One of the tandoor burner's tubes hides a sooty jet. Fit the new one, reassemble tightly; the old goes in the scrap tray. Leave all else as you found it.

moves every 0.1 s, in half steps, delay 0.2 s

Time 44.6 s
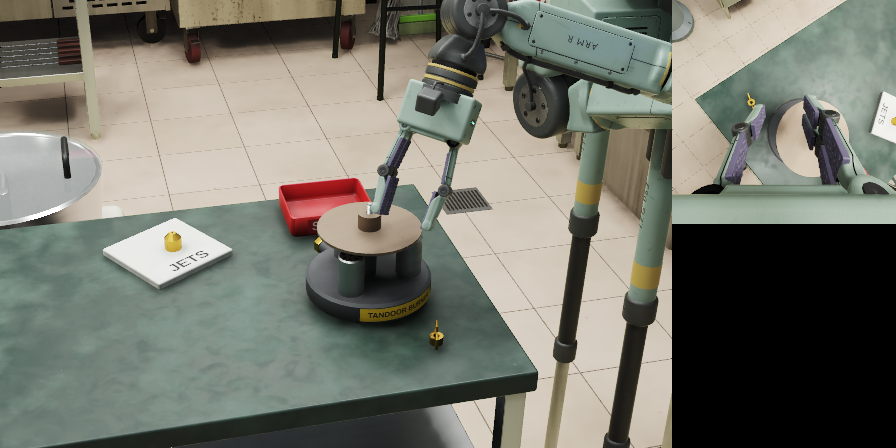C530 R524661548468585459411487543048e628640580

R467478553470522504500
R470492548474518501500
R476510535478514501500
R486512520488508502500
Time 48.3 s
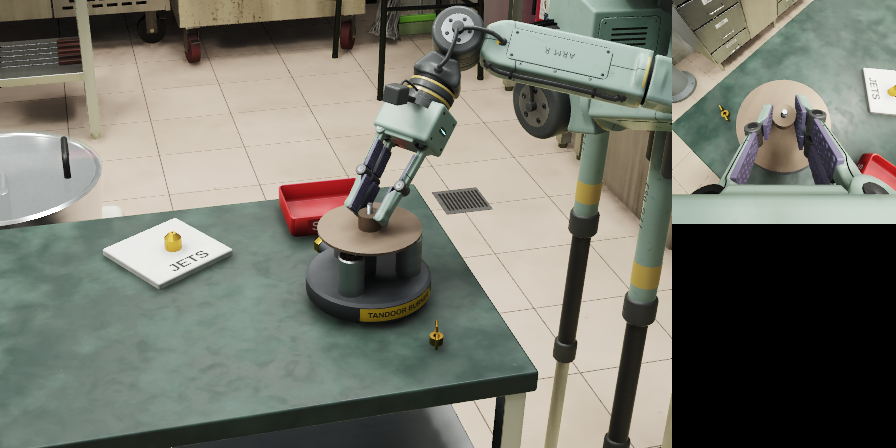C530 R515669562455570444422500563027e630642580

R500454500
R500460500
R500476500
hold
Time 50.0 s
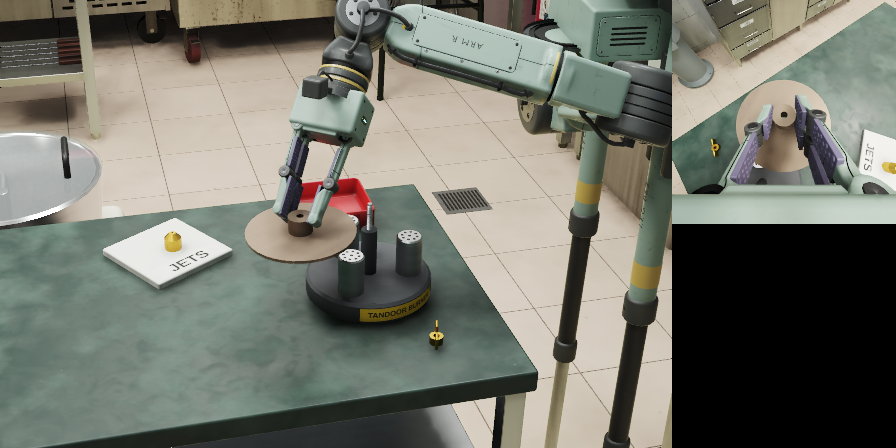C530 R491660540473572436408500540027e595639572

R452584454494474503500
R468596470494476503500
R484596484496482503500
R493584493496486501500
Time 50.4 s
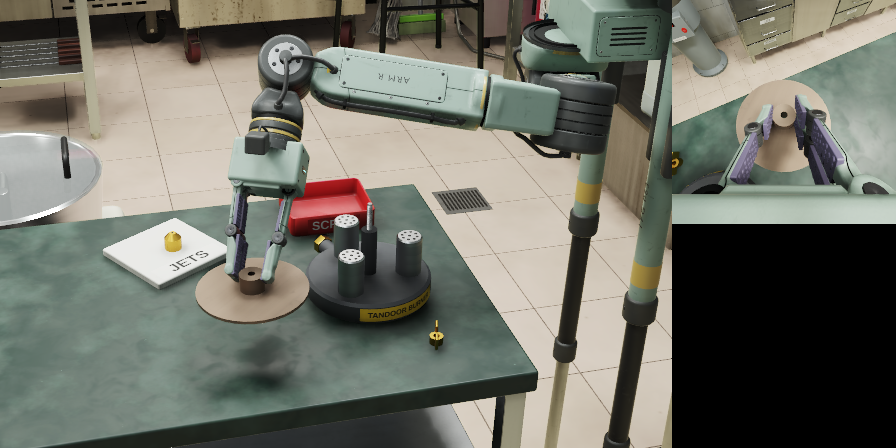C530 R478674528487571431402501520027e576643571

R500560500
R500536502
R502516502
hold
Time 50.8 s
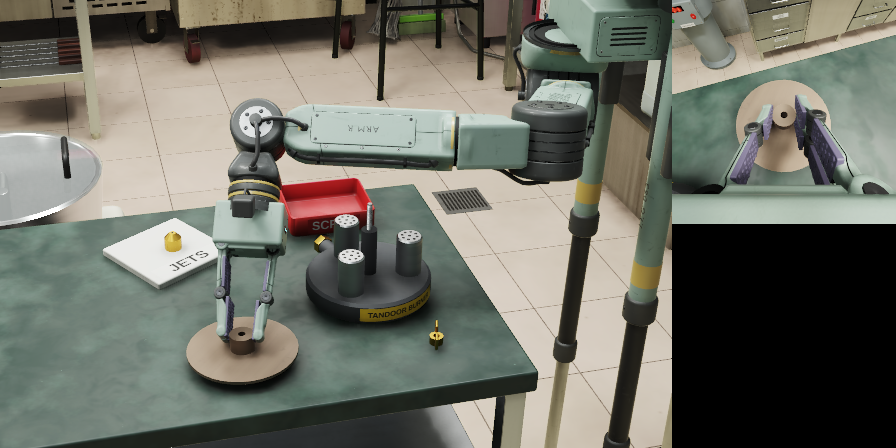C530 R475691526494569428400500509027e570651570

hold
hold
R500504500502500498521
hold
hold
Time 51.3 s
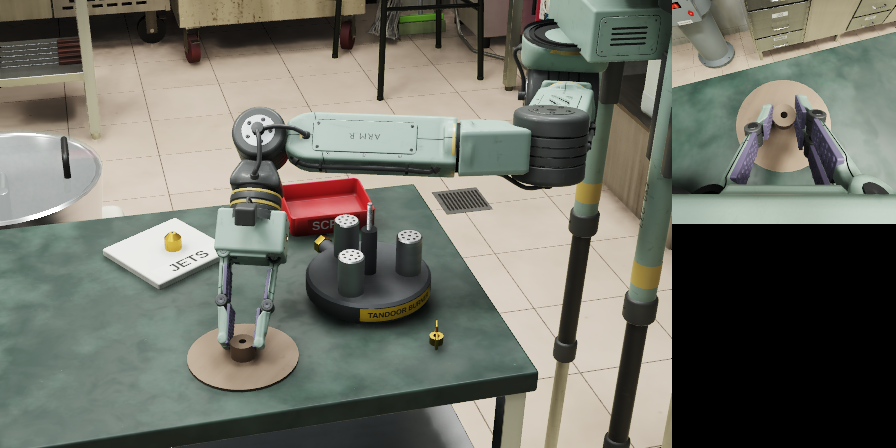C530 R476693526493569428400499509027e571652570

hold
hold
hold
hold
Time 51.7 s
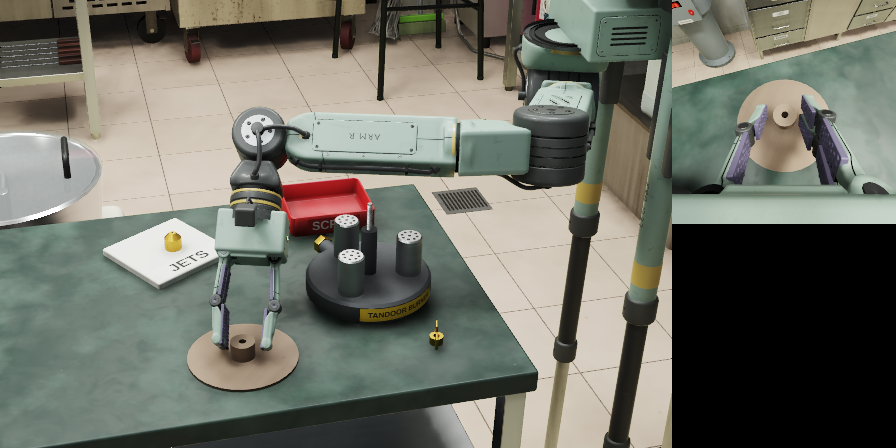C530 R476693526493570428400500509047e570652570

hold
R500482500
R500460500
R507440505500506500500
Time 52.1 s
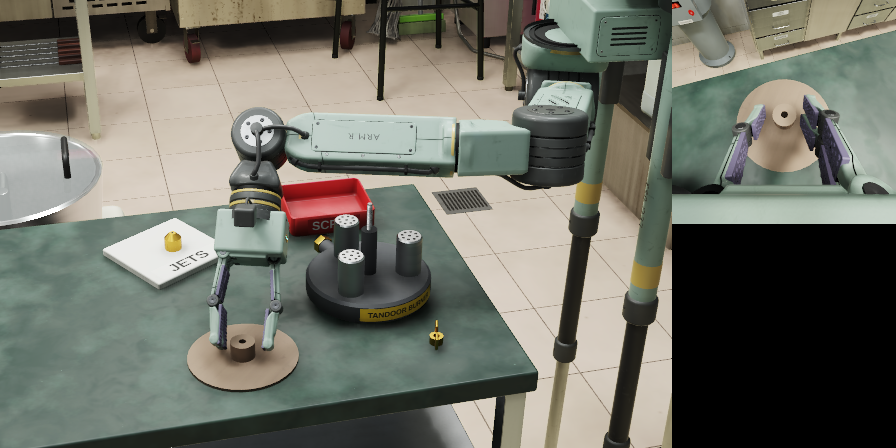C530 R476693526493570428400500509048e570652570

R516432514500514500500
R540434527500522500500
R560442545500528500500
R576458555500532500500
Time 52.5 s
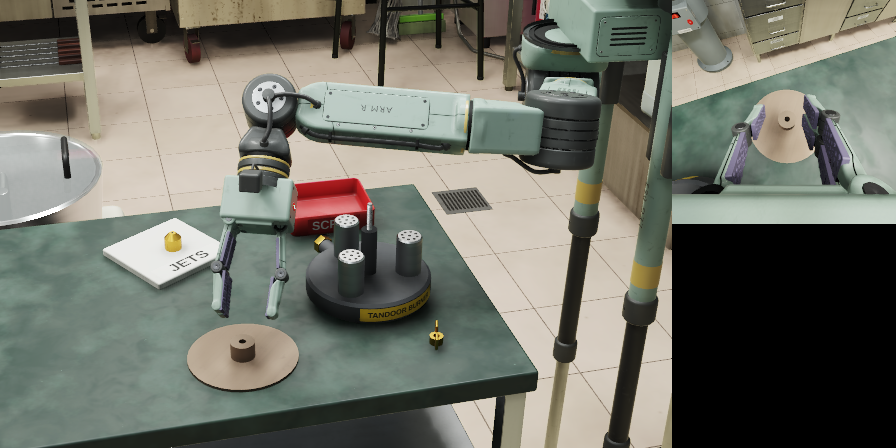C530 R479679529487570429402500518048e578645570

R580472560500534500500
R585484562498534500500
R585490564496532503500
R573494553496524503500
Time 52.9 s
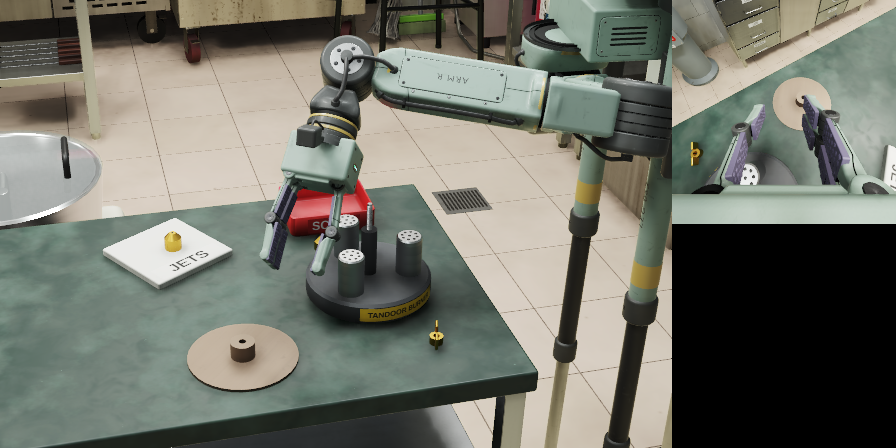C530 R494672539472569433408500538048e596642570

R558494541498516500500
R531498524500508500500
hold
hold
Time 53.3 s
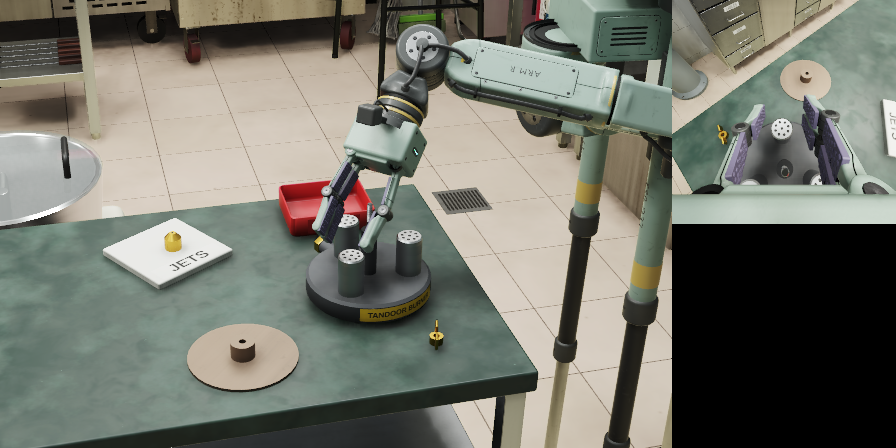C530 R508671550461566436415500553048e619645574

hold
R502520498
R502538498
R500546500
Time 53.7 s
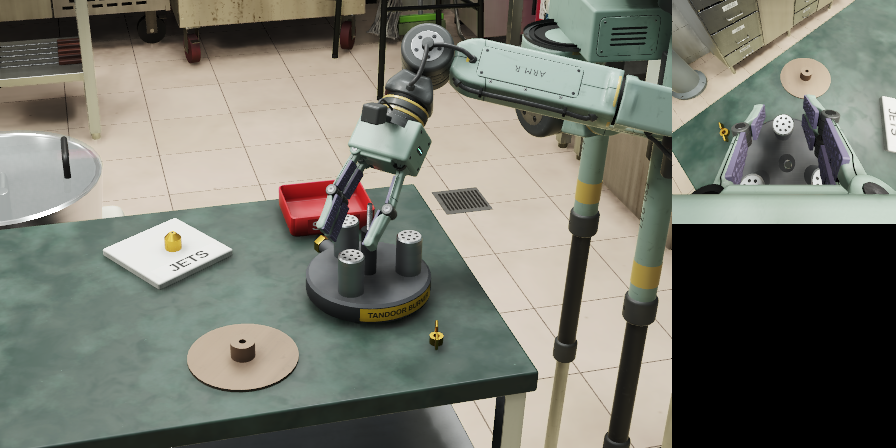C530 R508671550460567437415500553048e621646574

R500542502
R500534502
R500526500
R500514500
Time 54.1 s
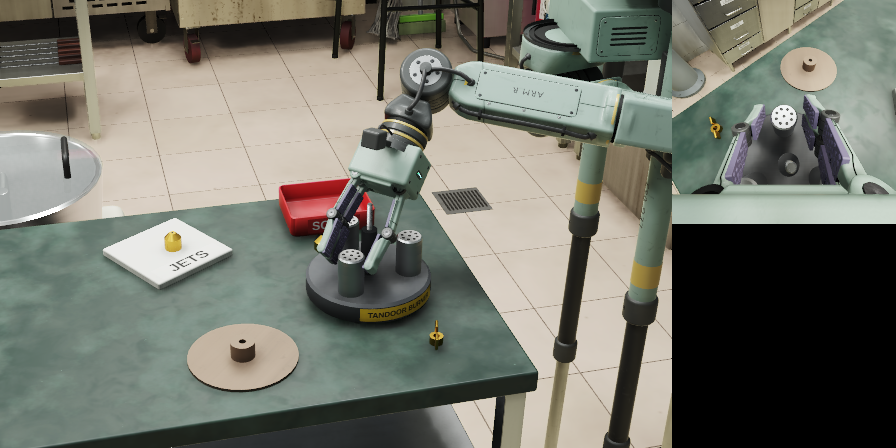C530 R508680550461567437415500553048e621650573

hold
hold
hold
R500500500500500500460
R500500500500500500460
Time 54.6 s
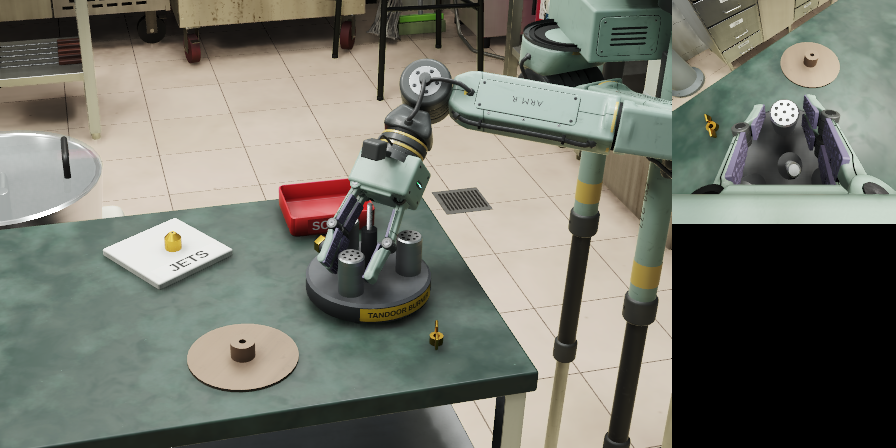C530 R508683550461567437415500553048e621651573

R500500500500500500460
R500500500500500500460
R500500500500500500466
hold
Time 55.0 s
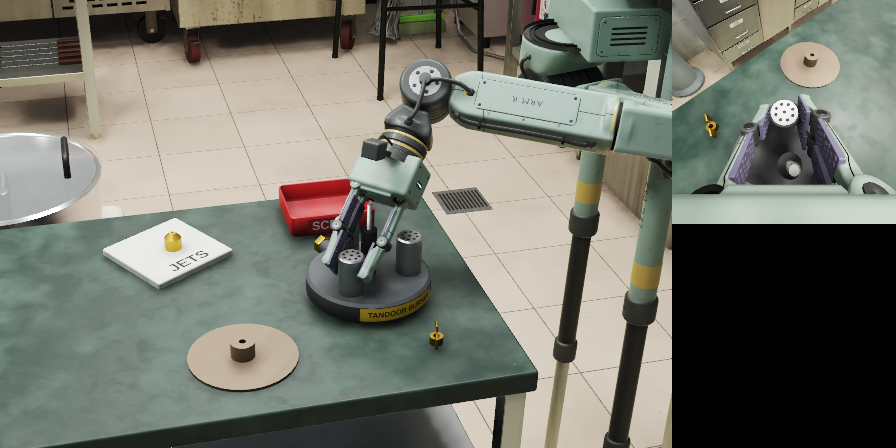C530 R508683550460567437415500553033e621651573

hold
hold
hold
hold
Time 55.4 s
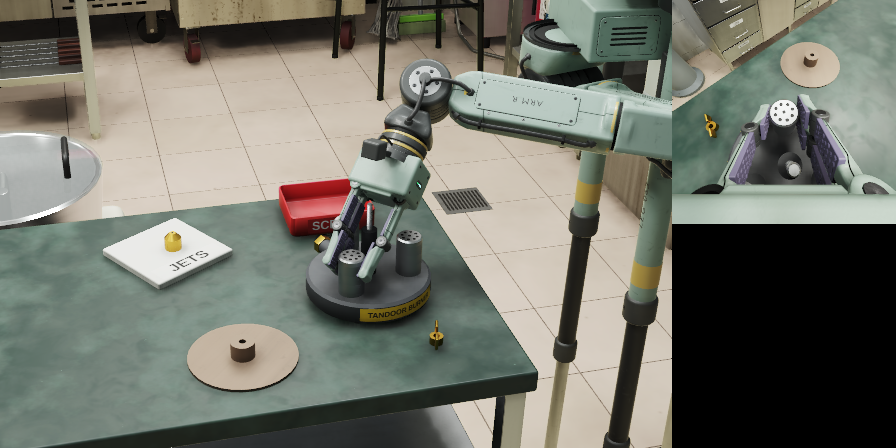C530 R508683550460567437415500553032e621651573

R500474500
R498452498
R492450487
R485462476
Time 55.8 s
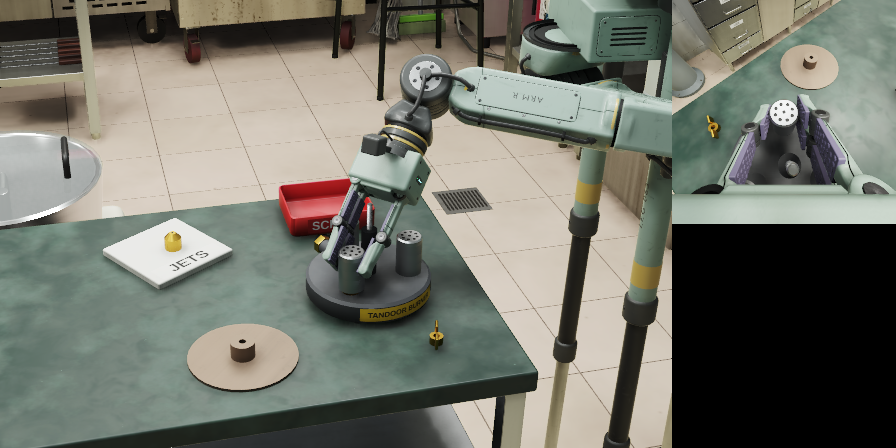C530 R508679550461567437415500553032e621651573

R489480481
hold
hold
hold
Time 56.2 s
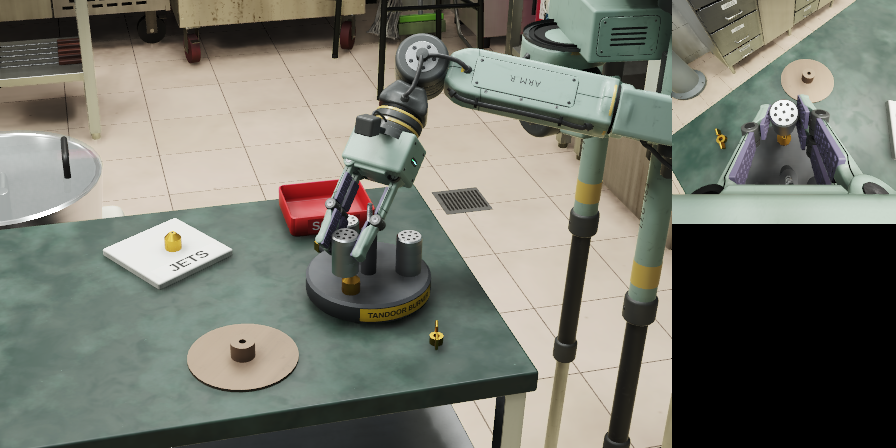C530 R506673546461567437415500553032e619647573

R506510513
R513520523
R511530519
R505536507
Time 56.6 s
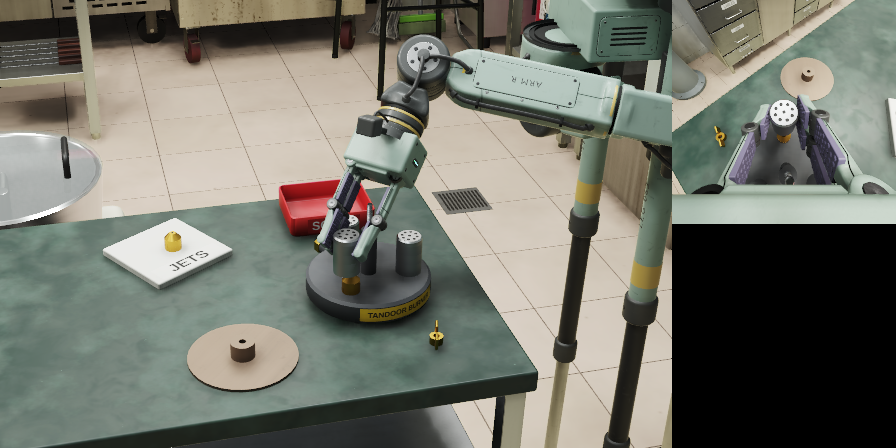C530 R507674548460567437415500553032e620648573

R500536502
R502528500
R500514500
R500504500
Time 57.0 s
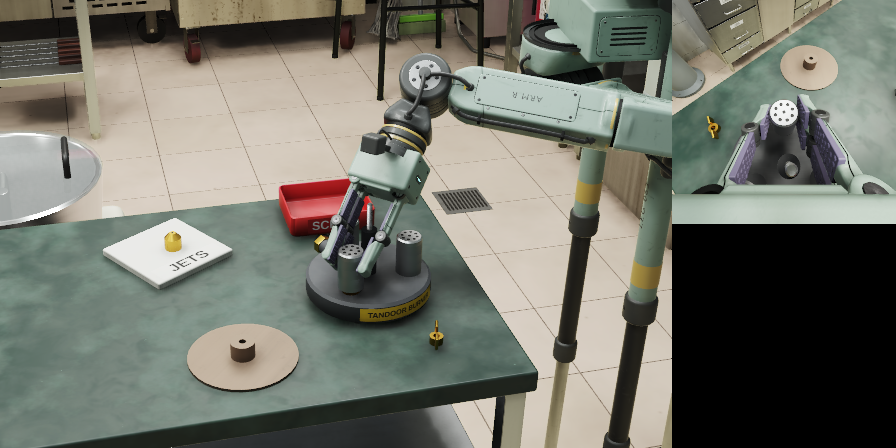C530 R508682550461567437415500553032e621651573

hold
hold
R500500500500500500516
hold
hold
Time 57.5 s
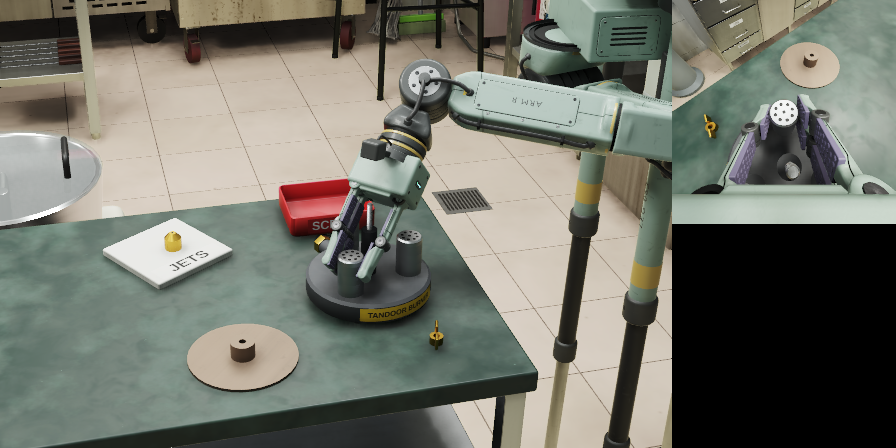C530 R508683550460567437415500553032e621652573

hold
hold
hold
hold
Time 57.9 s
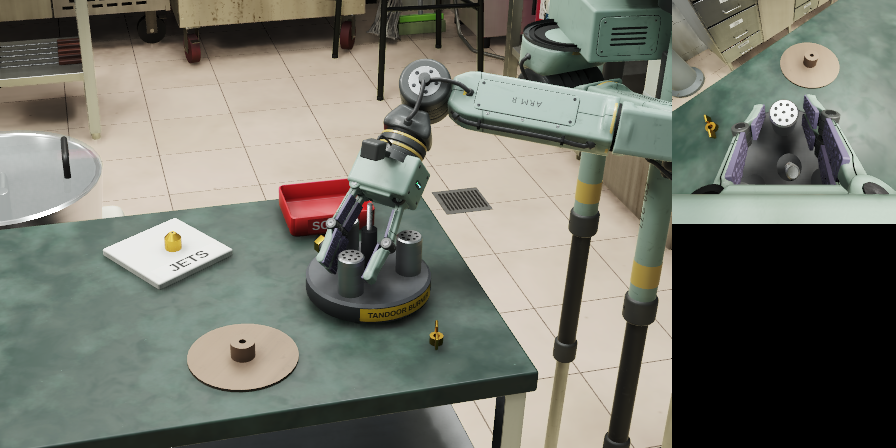C530 R508683550460567437415500553048e621652573

hold
R500480500
R502460502
R504440503500498498500
R509430507502496498500
R524420517502486500500
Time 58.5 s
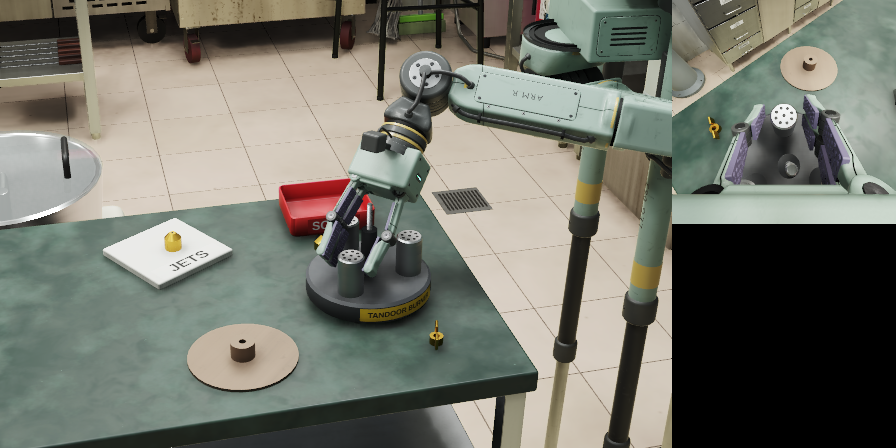C530 R508679550460567437415500553048e621650573

R544422529502474500500
R555438537500466500500
R560464541500464498500e489474508
R558504539498466498500e492496499
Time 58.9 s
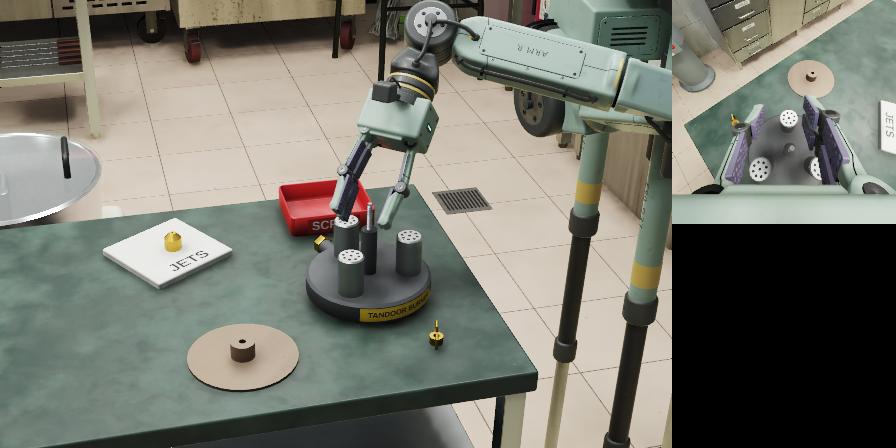C530 R514663553467568434410500544048e620640576

R551540534498470500500
R533562520498478500500e504498501
R515564510e504496503
R502542502
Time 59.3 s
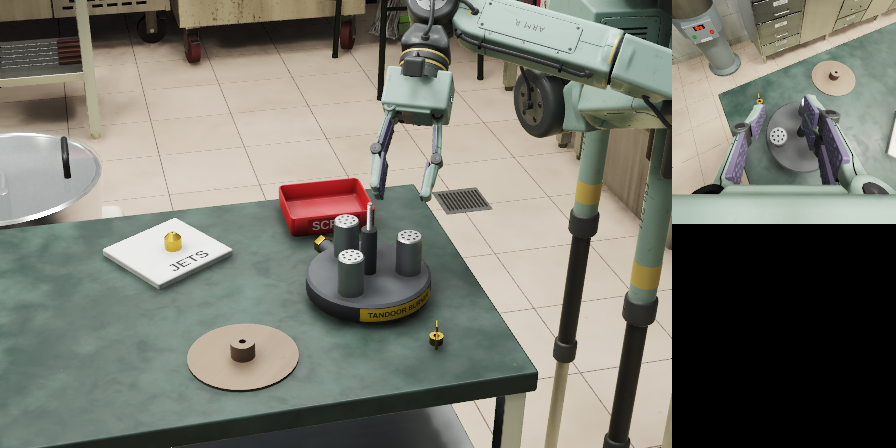C530 R526664562485567427402500520048e620637578

hold
hold
hold
R498520500
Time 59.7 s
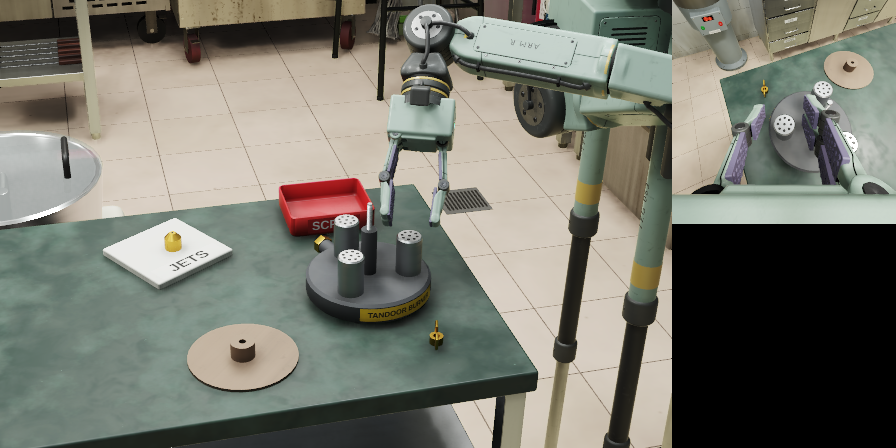C530 R527671562487566426402500518048e621637578

R498538500
R498546500
R500542500
R500534500
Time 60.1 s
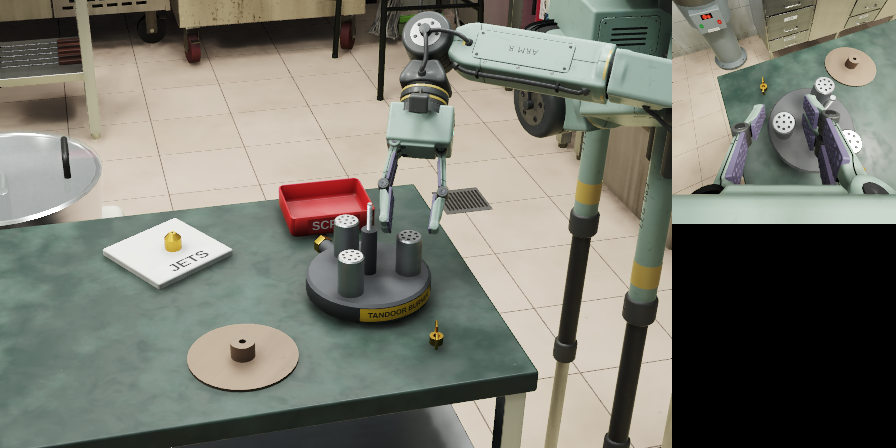C530 R527675562487567427402500518048e620638577

R500524500
R500512500
R500504500
hold
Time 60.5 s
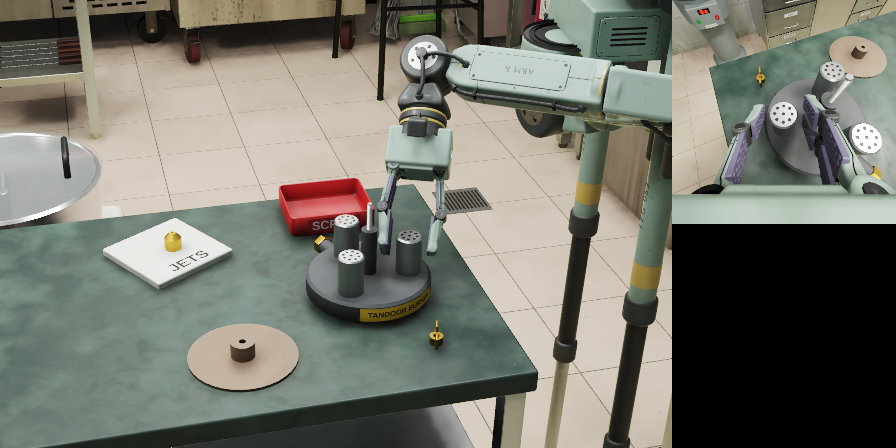C530 R527682562487567427402500518048e620641576

hold
R500500500500500500460
R500500500500500500460
R500500500500500500460
R500500500500500500460
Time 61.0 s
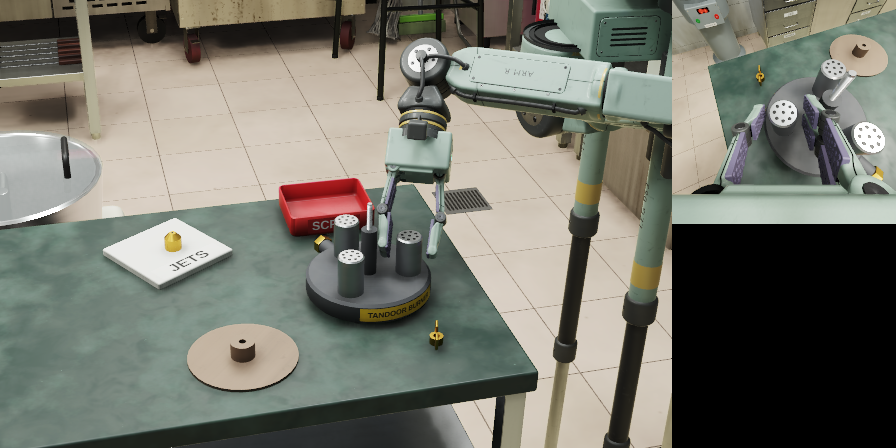C530 R527683562487567427402500518047e620641576

R500500500500500500463
hold
hold
hold
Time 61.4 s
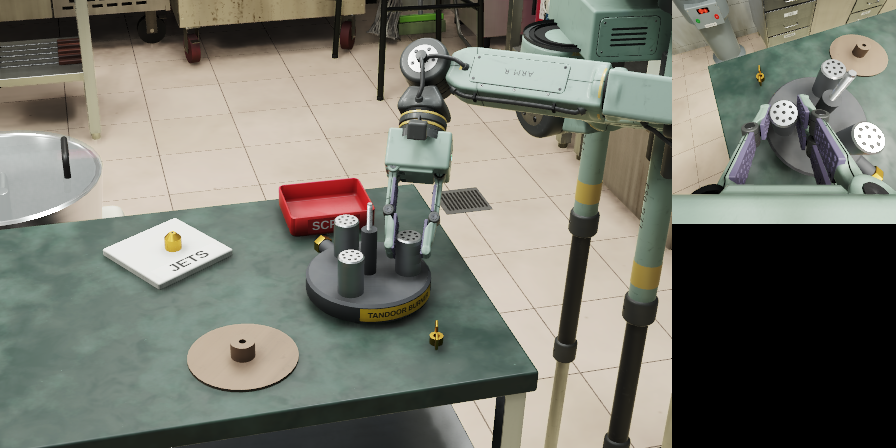C530 R527683562487567427402500518032e620641576

hold
hold
R500476500
R500452498
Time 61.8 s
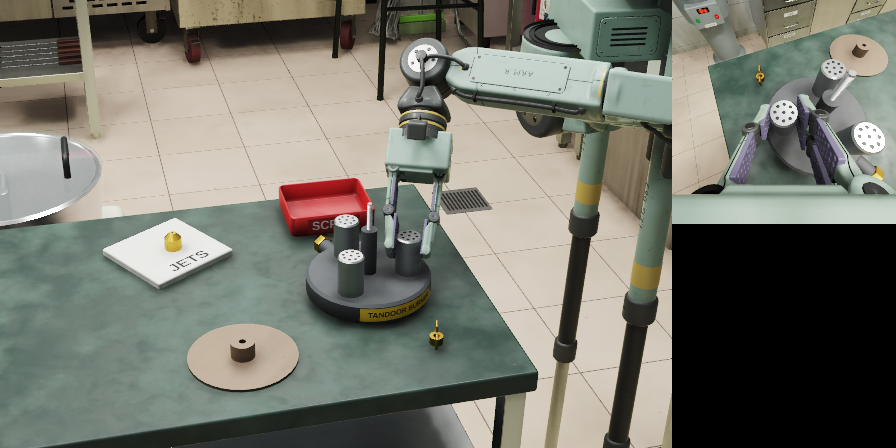C530 R527683562487567427402500518032e620641576

R498450484
R496464472
R497480478
hold
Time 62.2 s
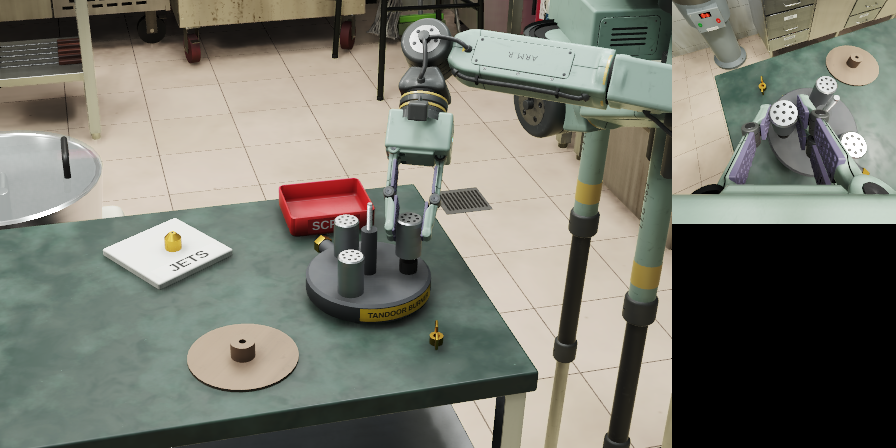C530 R527675560487567427402500518032e620639577

R500498500
hold
R504500497500498500500
R521500487502490500500
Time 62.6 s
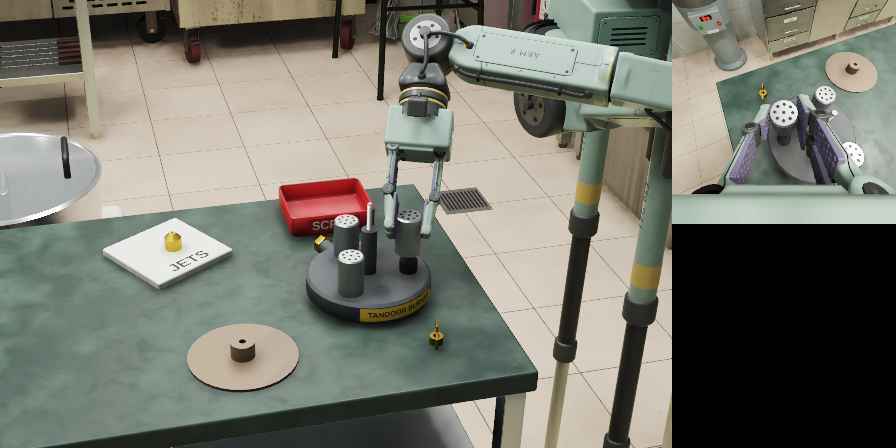C530 R526673558487567427402500518032e621639577

R539502475504480499500
R554516467502470500500
R560532462502464500500
R562540462500464500500
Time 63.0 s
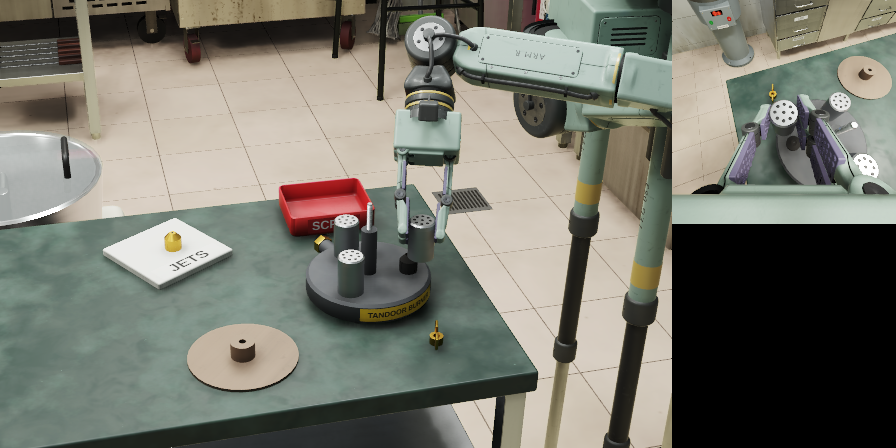C530 R532673555494568427400500508032e623639578

R560542462498464500500
R545548472496470499500
R528552482498478498500
R513544492
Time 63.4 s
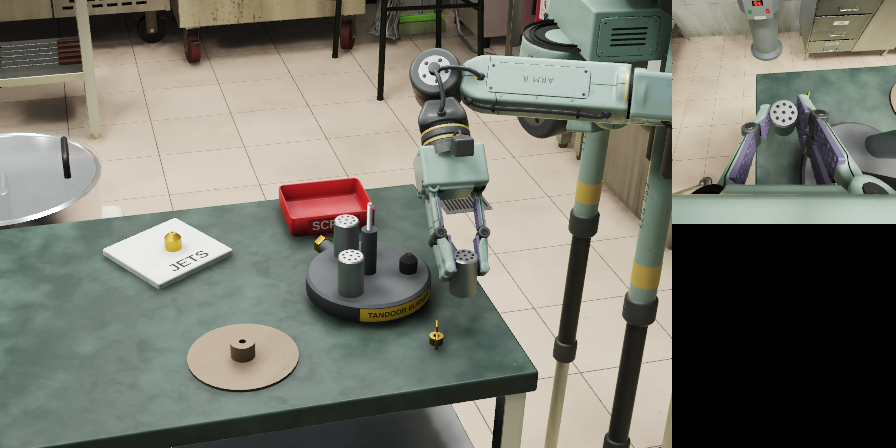C530 R544682546513568427402500482032e626641578

R504530499500496500500
R500514502
hold
hold
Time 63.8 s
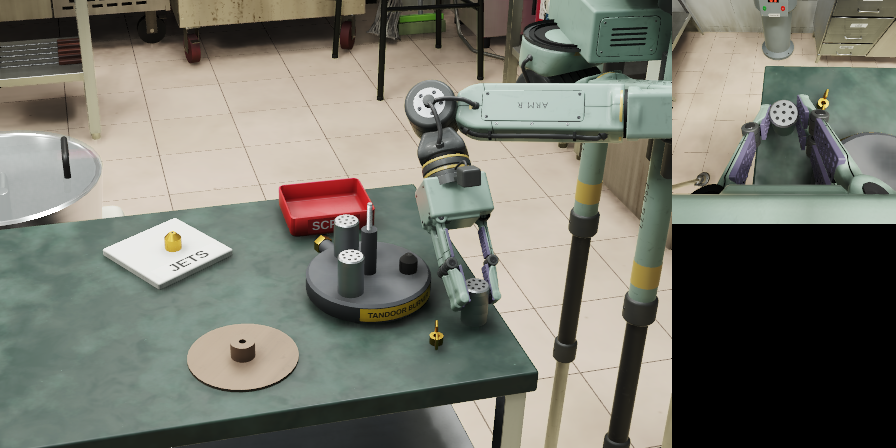C530 R547690545519567428403500475032e625643577

R500502500500500500514
hold
hold
hold
hold
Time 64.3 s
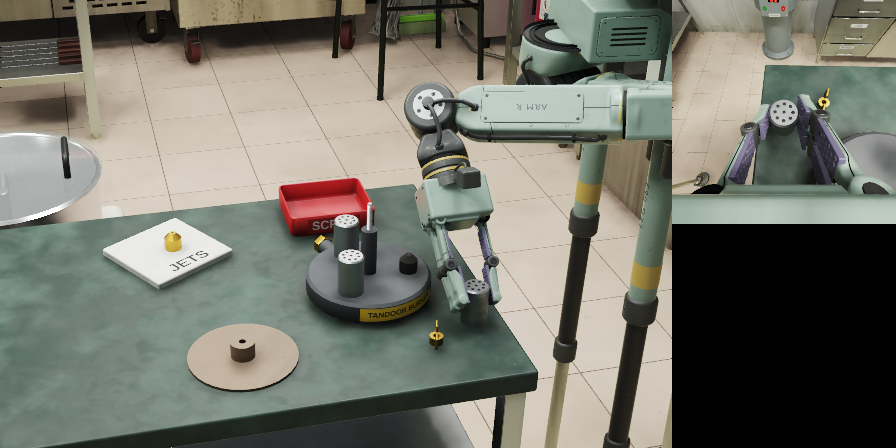C530 R547691545519567428403500475036e625644577

hold
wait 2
R500478500
R500458500502504498500
R496444503508516485500
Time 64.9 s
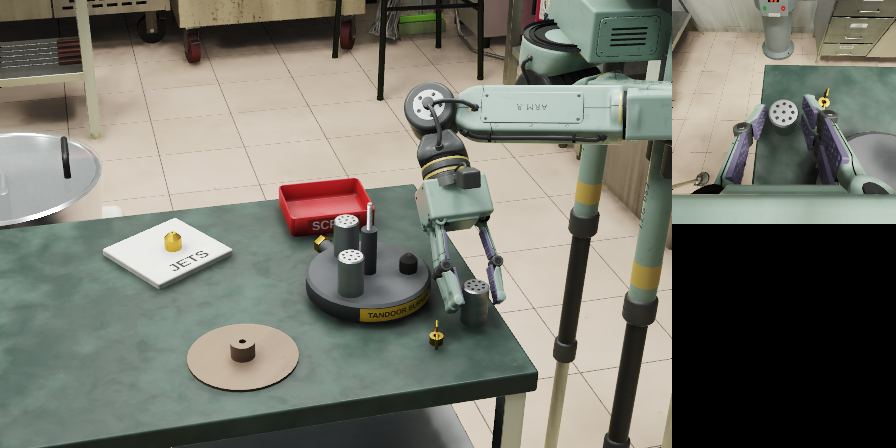C530 R547691545519567428403500475046e625644577

R493444505518532469500e497474510
R487456510528554452500e494488503
R483472512534572439500e492498497
R483484512538582435500e490492499
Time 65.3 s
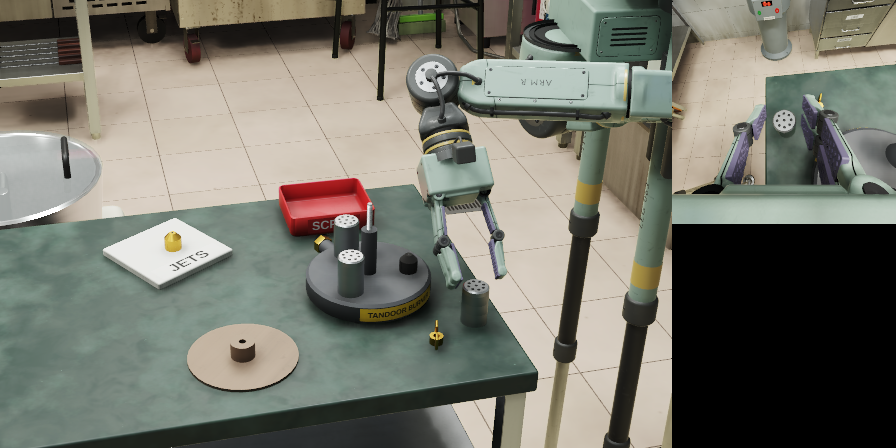C530 R546681545518569430402512486046e625639579

R484492514538586435500e490488501
R484494514534588439500e492490501
R482494514535592443500e487508492
R481496513535592447500e486516488
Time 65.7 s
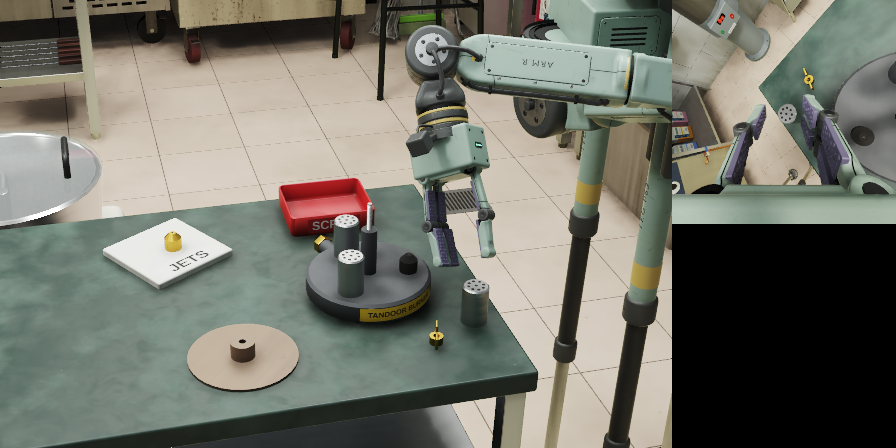C530 R543676548515579440425549545046e623637579

R483496512534596449500e487512490
R485496512532598453500e490498497
R484496514532600455500e490486503
R482496514531602460500e492486503
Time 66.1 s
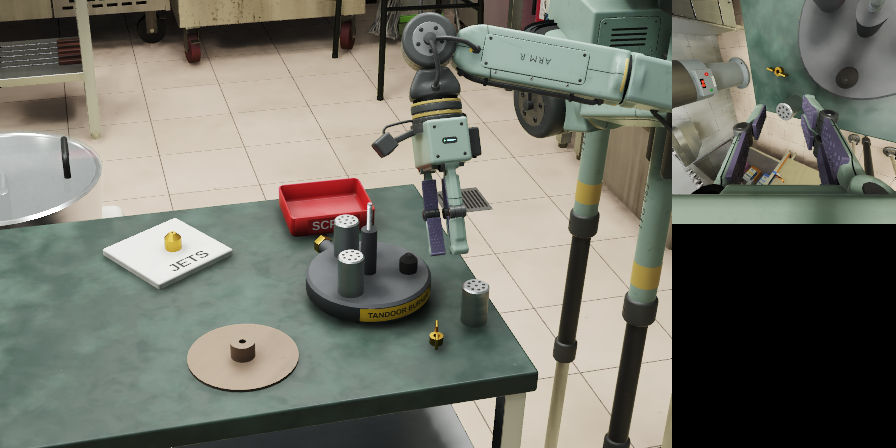C530 R539675551512587452493549587046e621639577

R482496514530602464500
R483496512528604468500
R483496512528606470500e485512490
R482494514527608474500e490494499
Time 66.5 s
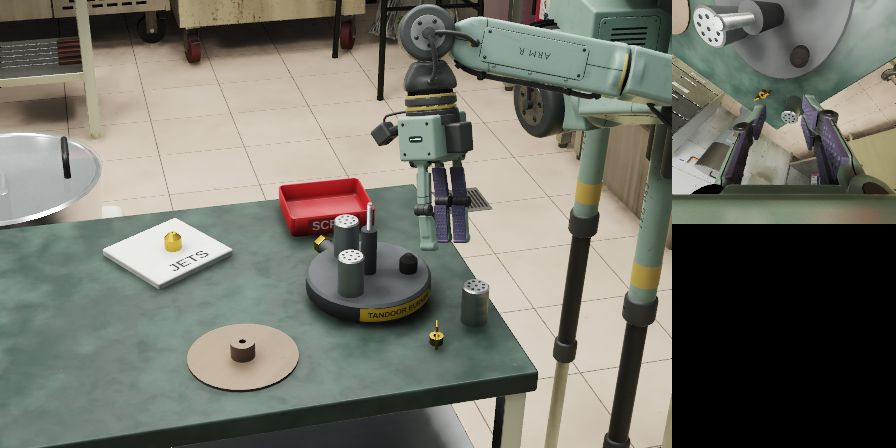C530 R535674554508593465566521572046e618637577

R484494514525610479500e490490501
R484494514526610482500e487510492
R484496514524610487500e487506494
R482496514523612491500e485510492
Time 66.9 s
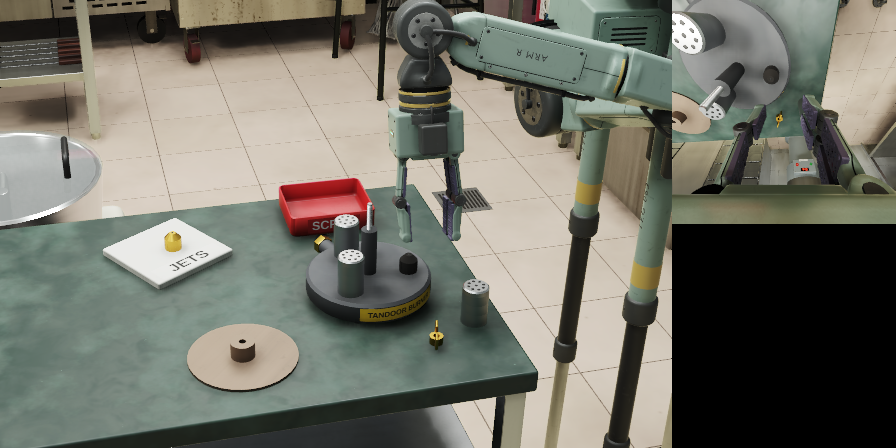C530 R532673557505598479600496506046e616638576

R483496512522608495500e487506494
R485496512520598497500e487506494
R487496510514580500500e487512492
R493498507508546501500e491512493
